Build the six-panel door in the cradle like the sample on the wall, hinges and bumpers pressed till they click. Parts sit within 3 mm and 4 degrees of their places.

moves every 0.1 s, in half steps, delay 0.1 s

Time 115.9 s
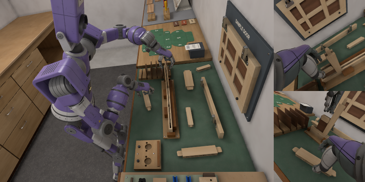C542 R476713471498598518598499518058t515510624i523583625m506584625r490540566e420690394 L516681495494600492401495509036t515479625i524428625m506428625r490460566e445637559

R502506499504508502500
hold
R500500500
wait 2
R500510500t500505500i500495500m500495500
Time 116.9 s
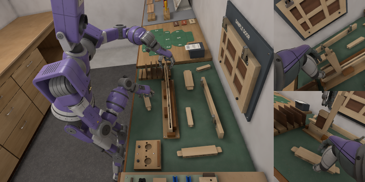C542 R476720472497598521599500513048t515515624i523578625m506578625r490540566e416691394 L516681495494600492401495509036t515479625i524428625m506428625r490460566e445637559

R500524503t500504500i500495500m500495500
R500512503t500504500i500495500m500495500
Rt500504500i500495500m500495500
Rt500504500i500495500m500495500
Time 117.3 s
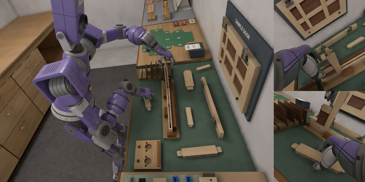C542 R476724472498598521599499513037t515520624i523572626m506572625r490540566e415691394 L516681495494600492401495509036t515479625i524428625m506428625r490460566e445637559

Rt500504500i500495500m500495500
Rt499500500i500499500m500495500
Rt500507499i500497499m500498499
Rt501518496i499492498m500494498r500500497
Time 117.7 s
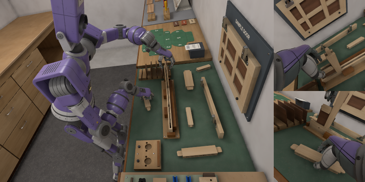C542 R476724472498598521599499513033t515520625i523568626m506568626r490540566e415691394 L516681495494600492401495509036t515479625i524428625m506428625r490460566e445637559

Rt503529491i499488496m500490495
Rt503529491i498486496m499488495r500500497
Rt503528491i498484496m499486495r500500497
R500498500i498484495
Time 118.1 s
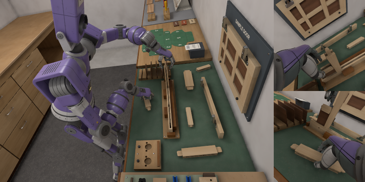C542 R476724472498598521599499513029t515524624i524568625m507568625r490540563e415691394 L516681495494600492401495509036t515479625i524428625m506428625r490460566e445637559

R500482500r500500497
R500464500r500501497
R503444497499498498500
R507428496495496494500i499485496r500501497
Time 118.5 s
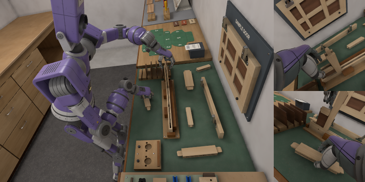C542 R476718472498598521599499513029t515524624i523567625m506567625r490541559e417691394 L516681495494600492401495509036t515479625i524428625m506428625r490460566e445637559

R516416488487486485500e545488500
R527410479476476476500e563480490
R532414473471472470500r500501499e567476482
R535420470470472465500e564474476
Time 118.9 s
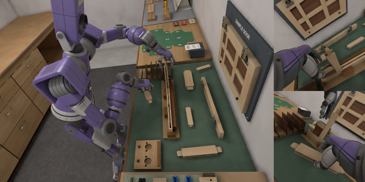C542 R481700468510599509596488526029t515524624i524568626m506567625r490542557e428687393 L516681495494600492401495509036t515479625i524428625m506428625r490460566e445637558

R535428470470472465500e562472471
R534434468471470467500
R532442467470470468500
R531450468470472468500
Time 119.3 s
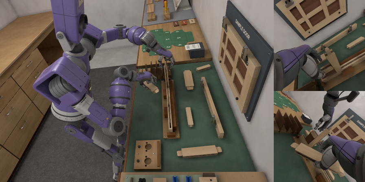C542 R488686462533594494584474548029t515524624i524568626m506567625r490543556e438683388 L516681495494600492401495509036t515479625i524428625m506428625r490460566e445637559

R531458468471472467500
R532464467471472467500
R528474468471472467500
R528480468471470467500e514458430
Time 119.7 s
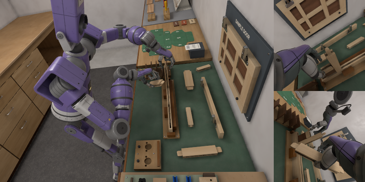C542 R497675453560578483561469573029t515524624i524568626m506567625r490543556e446673373 L516681495494600492401495509036t515479625i524428625m506428625r490460566e445637559

R528488468470470465500e505456427
R525494471471472467500e497460432
R522502470471472467500e491462434
R521508472470472468500
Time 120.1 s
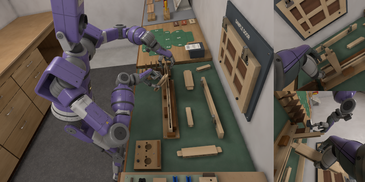C542 R502672448580558483538473588029t515524624i524568626m506567625r490543556e447666361 L516681495494600492401495509036t515479625i524428625m506428625r490460566e445637559

R520514475470472468500
R519518476471472470500
R514528480472474471500
R513536484478478474500
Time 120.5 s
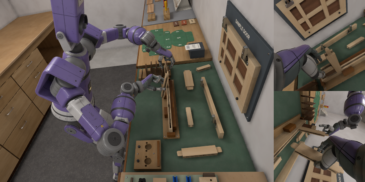C542 R508674442595530493511491599029t516524624i524568626m506567625r490543556e442658348 L516681495494600492401495509036t515479625i524428625m506428625r490460566e445637559

R506538492487486485500
R500536497
R500522500
hold
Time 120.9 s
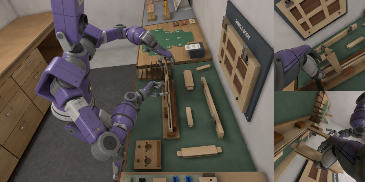C542 R509682440598521499502499600029t516524624i524568626m506567625r490543556e438660347 L516681495494600492401495509036t515479625i524428625m506428625r490460566e445637559

hold
R500500500
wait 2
R501500502499502496500
R501500502498502491500
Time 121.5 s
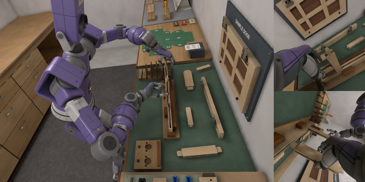C542 R509682440598520498502499600029t516524624i524568626m506567625r490543556e438661347 L516681495494600492401495509036t515479625i524428625m506428625r490460566e445637559

R500502503499502490500
R500502503501502492500
hold
R500498500499500498500
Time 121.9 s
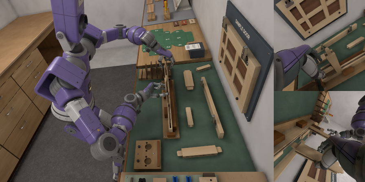C542 R509682441599515497503499600029t516524624i524568626m506567625r490543556e437663348 L516681495494600492401495509036t515479625i524428625m506428625r490460566e445637559

R500500500
hold
Ri497484495r500501500
hold
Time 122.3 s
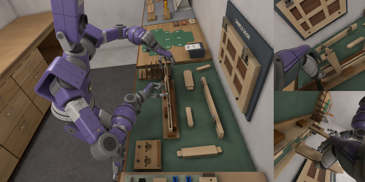C542 R509682441599514497503500600029t516524624i524568626m506567625r490543556e437663348 L516681495494600492401495509036t515479625i524428625m506428625r490460566e445637558

hold
hold
R500502500502502499500
R500504500
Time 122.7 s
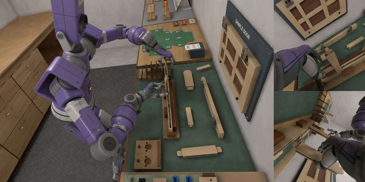C542 R509682441599514497503500600029t516524624i523568626m506567625r490544556e437664349 L516681495494600492401495509036t515479625i524428625m506428625r490460566e445637559

R500508500
R500510500
R500512500
R500512500
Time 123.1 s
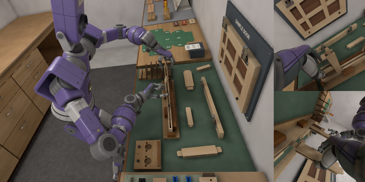C542 R509684441599513496504499600029t516524624i523568626m506567625r490544556e436665349 L516681495494600492401495509036t515479625i524428625m506428625r490460566e445637559

R500512500
R500510500
R500510500
R500510500e503500500
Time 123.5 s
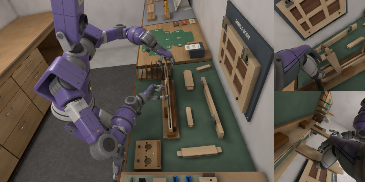C542 R509686441599513496504499600029t516524624i523568626m506567625r490544556e435666350 L516681495494600492401495509036t515479625i524428625m506428625r490460566e445637559

R500512500
R500500500
hold
hold
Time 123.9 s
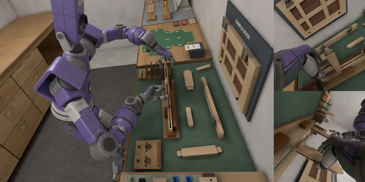C542 R509687441599513496504499600029t515524624i522568625m506567625r490544556e435666350 L516681495494600492401495509036t515479625i524428625m506428625r490460566e445637559

hold
hold
hold
R500490500
R500480500
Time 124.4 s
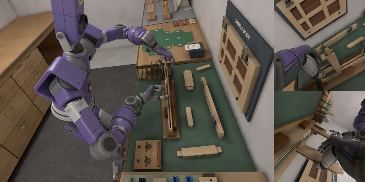C542 R509687441599513496504499600029t515524624i522568625m506567625r490544556e436666349 L516681495494600492401495509036t515479625i524428625m506428625r490460566e445637559

R500482500496500498500t501527491i499484495
R499492498493500498500
hold
R500498500
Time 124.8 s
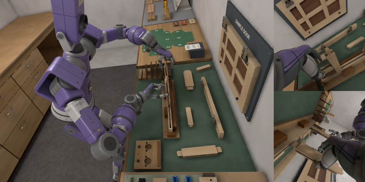C542 R509684441599512496504502600029t515524624i523568625m506567625r490544556e437664349 L516681495494600492401495509036t515479625i524428625m506428625r490460566e445637559

hold
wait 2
R500500500502498499500
R500502500503498497500
R500506500502500496500
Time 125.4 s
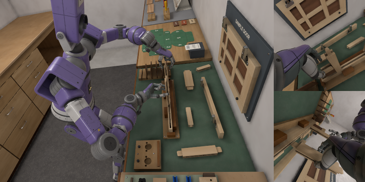C542 R509684441599512496504501600029t515524624i523567625m506567625r490544556e437664349 L516681495494600492401495509036t515479625i524428625m506428625r490460566e445637559

R501508502
R500512500
R500512500
R500512500
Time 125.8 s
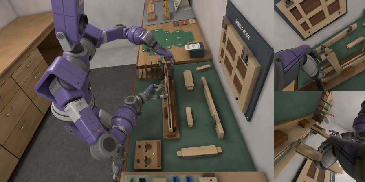C542 R510685441599510496504501600029t515524624i523567625m506567625r490544556e435666349 L516681495494600492401495509036t515479625i524428625m506428625r490460566e445637559

R500510500
R500512500
R500512500
R500512500
